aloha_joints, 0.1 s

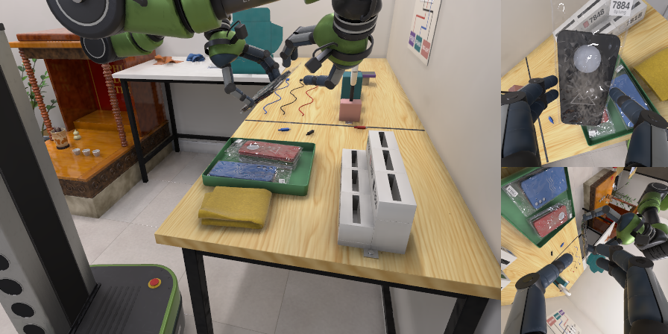R joints 3 40 62 30 -97 -139, 642 -99 1077, -45 74 -50, -65 11 75, 34, tips 0 -26 146, 12 25 147, -12 25 147. L joints -19 6 109 27 -96 55, 567 14 1013, 65 -11 -75, -61 -66 -43, 76, tips 0 46 145, 12 -47 146, -12 -47 147. Torso joints 730. Base. Camera 568 -723 1203, -4 88 -47, 100 2 -4
[-0.339, 0.106, 1.899, 0.467, -1.681, 0.964, 0.60, 0.000, 0.046, 0.145, 0.012, -0.047, 0.146, -0.012, -0.047, 0.147, 0.057, 0.701, 1.077, 0.529, -1.700, -2.425, 0.27, 0.000, -0.026, 0.146, 0.012, 0.025, 0.147, -0.012, 0.025, 0.147, 0.730, 0.000, 0.000, 0.000]

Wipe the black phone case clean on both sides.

[-0.340, 0.106, 1.900, 0.466, -1.681, 0.965, 0.48, 0.000, 0.039, 0.145, 0.012, -0.041, 0.146, -0.012, -0.041, 0.147, 0.052, 0.693, 1.087, 0.529, -1.699, -2.420, 0.26, 0.000, -0.024, 0.146, 0.012, 0.022, 0.147, -0.012, 0.022, 0.147, 0.730, 0.000, 0.000, 0.000]
